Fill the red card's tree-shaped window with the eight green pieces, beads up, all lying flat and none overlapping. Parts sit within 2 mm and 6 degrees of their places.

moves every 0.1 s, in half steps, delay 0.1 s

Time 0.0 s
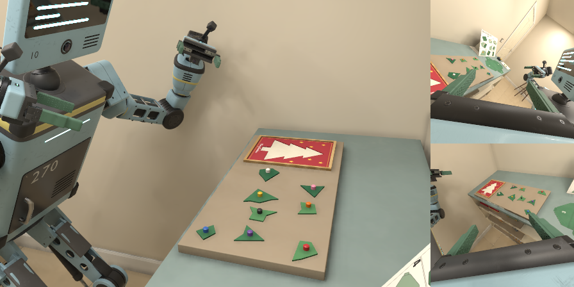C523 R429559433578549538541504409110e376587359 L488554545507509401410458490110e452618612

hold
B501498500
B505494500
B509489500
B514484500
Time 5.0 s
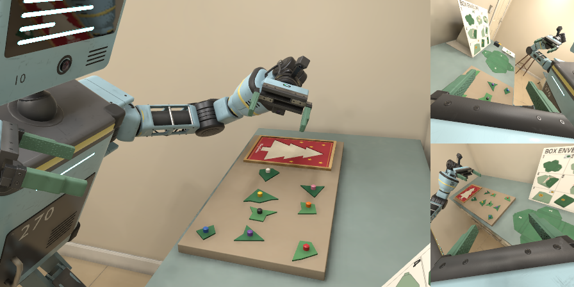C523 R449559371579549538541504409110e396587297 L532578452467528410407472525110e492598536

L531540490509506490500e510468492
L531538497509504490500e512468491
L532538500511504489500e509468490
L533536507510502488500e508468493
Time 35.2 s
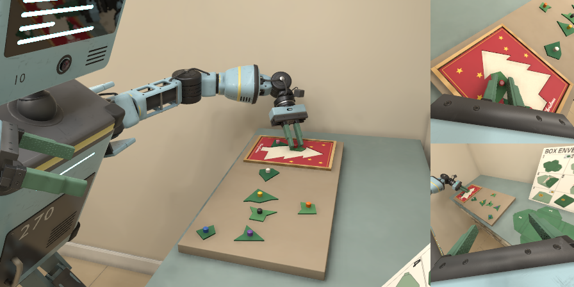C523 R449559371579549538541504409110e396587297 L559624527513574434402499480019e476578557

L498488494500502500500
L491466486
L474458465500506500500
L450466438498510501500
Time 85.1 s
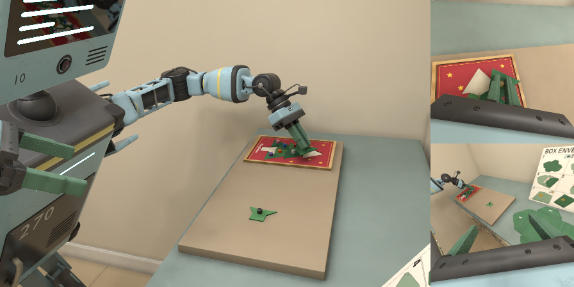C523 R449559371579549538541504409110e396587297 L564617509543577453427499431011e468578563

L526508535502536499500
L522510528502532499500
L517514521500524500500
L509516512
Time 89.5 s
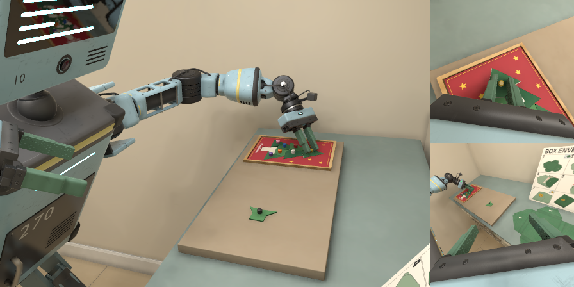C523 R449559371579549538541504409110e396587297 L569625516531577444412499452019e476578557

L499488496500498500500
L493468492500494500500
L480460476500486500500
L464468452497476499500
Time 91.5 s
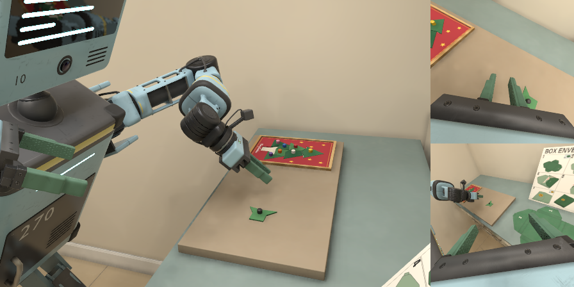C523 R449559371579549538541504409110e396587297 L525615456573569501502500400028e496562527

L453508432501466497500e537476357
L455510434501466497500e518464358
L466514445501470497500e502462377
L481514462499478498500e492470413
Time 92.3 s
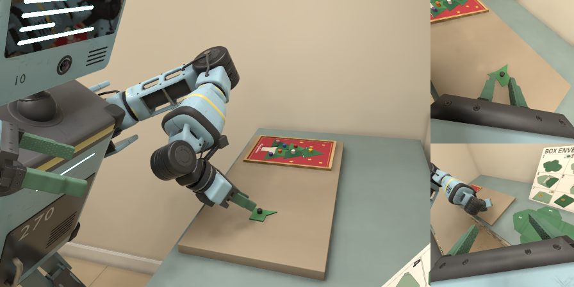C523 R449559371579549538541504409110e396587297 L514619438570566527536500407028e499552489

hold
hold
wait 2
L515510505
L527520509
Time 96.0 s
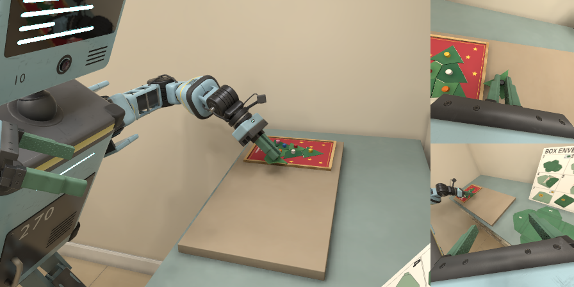C523 R449559371579549538541504409110e396587297 L539616496562566458445499417011e449587573

L505504575502538499500
L503504576500538500500
L502504572500538500500
L500504568500538500500
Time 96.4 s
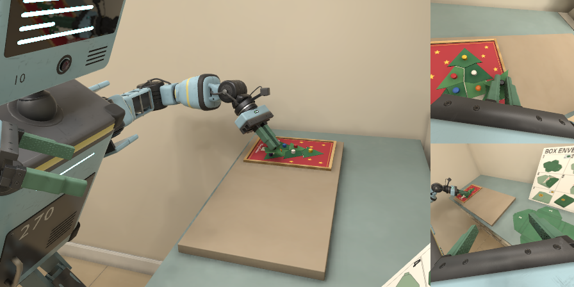C523 R449559371579549538541504409110e396587297 L540616513548566443424499435011e444589574

L498508567502536499500
L497512555502530499500
L496516540500524500500
L497518520
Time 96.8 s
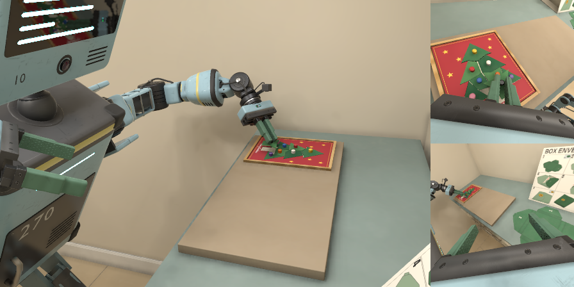C523 R449559371579549538541504409110e396587297 L540618526533566433410499455011e446589574

L500518506502504499500
L500514500
L500508500500500500500
L500504500
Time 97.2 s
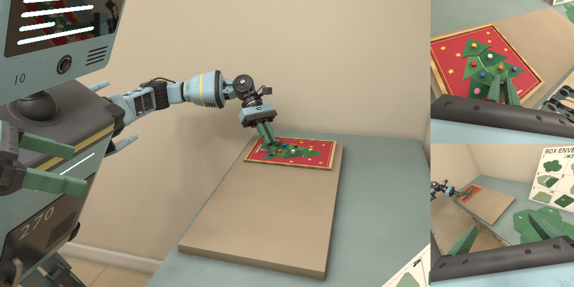C523 R449559371579549538541504409110e396587297 L540622528530566432409499459011e446588574

hold
hold
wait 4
L500502500
hold
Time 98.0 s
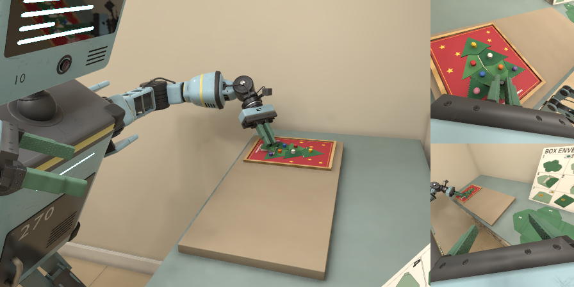C523 R449559371579549538541504409110e396587297 L540622528530566431409499459011e446588574

L500504500
L500506500
hold
hold
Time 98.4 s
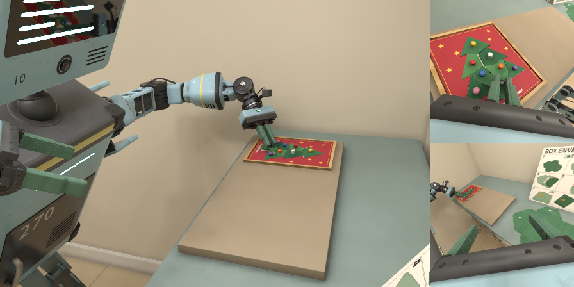C523 R449559371579549538541504409110e396587297 L540623528530566431409499459011e446588574

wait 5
L500502500
L500504500
L500504500
L500504500
L500504500
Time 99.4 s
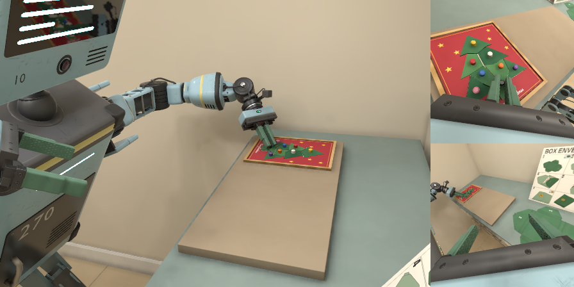C523 R449559371579549538541504409110e396587297 L540624528531566431409499459011e446588574

L500504500
hold
hold
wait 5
L500500500498500501510
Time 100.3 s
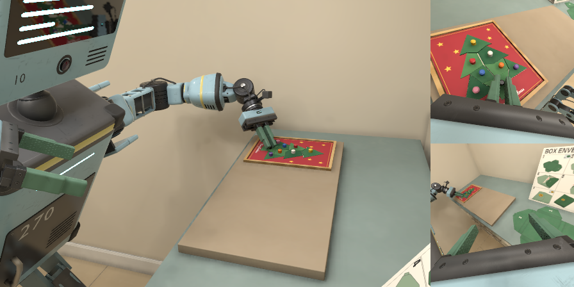C523 R449559371579549538541504409110e396587297 L540624528531566431409499459011e446588574

L500500500498500501508
hold
hold
L500486500
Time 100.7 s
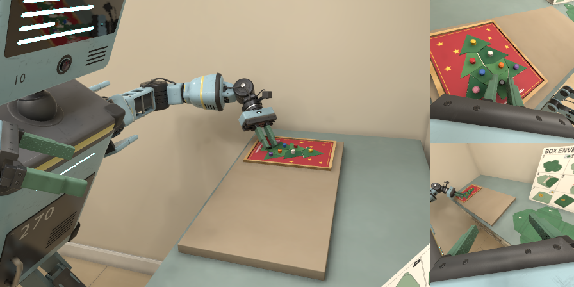C523 R449559371579549538541504409110e396587297 L540624528530566431409499459019e446588574

L500460500e497506499
L504436505499490498500
L508420514499476498500
L510422522499468498540
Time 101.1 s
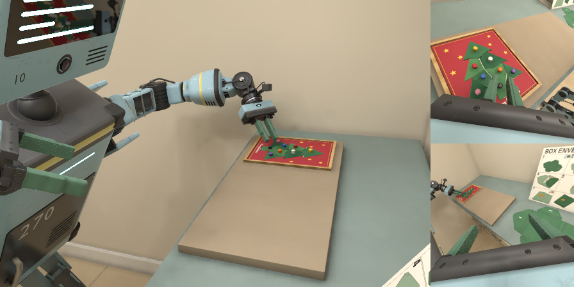C523 R449559371579549538541504409110e396587297 L540614528535565433411499454019e445589574

L513432523499464498540
L512446519499468498540
L508458516497476499540
L506474510498486501540
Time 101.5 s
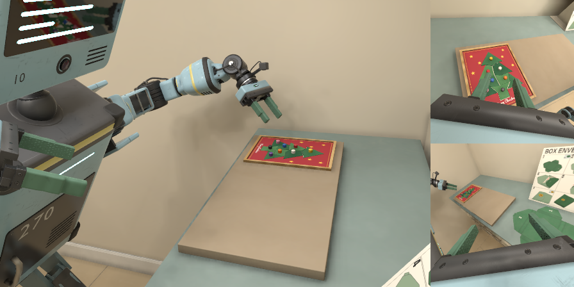C523 R449559371579549538541504409110e396587297 L543600533551564443425500434062e442589575

L503490503500494500540
L502498499500498500527
hold
hold
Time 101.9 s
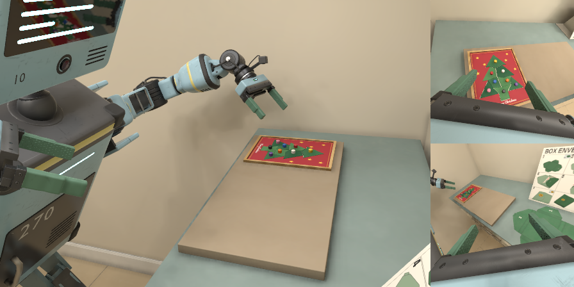C523 R449559371579549538541504409110e396587297 L543598534553564445429500430110e442589575

hold
hold
hold
hold
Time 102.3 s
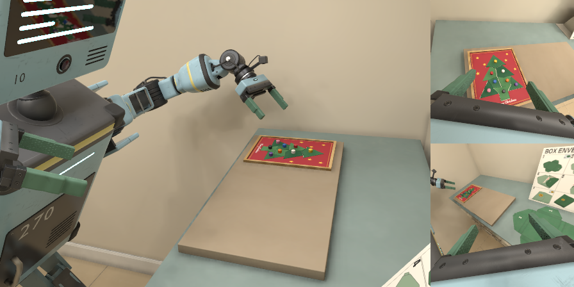C523 R449559371579549538541504409110e396587297 L543598534553564445428500430110e442589575

hold
hold
hold
hold
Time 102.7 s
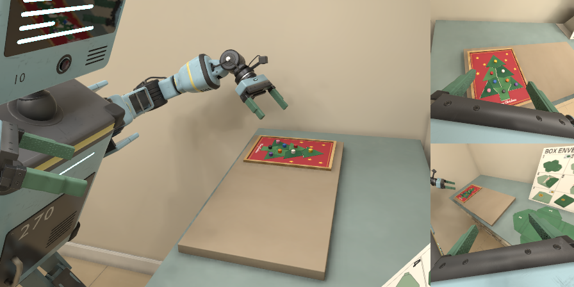C523 R449559371579549538541504409110e396587297 L543598534553564445428500430110e442589575

done
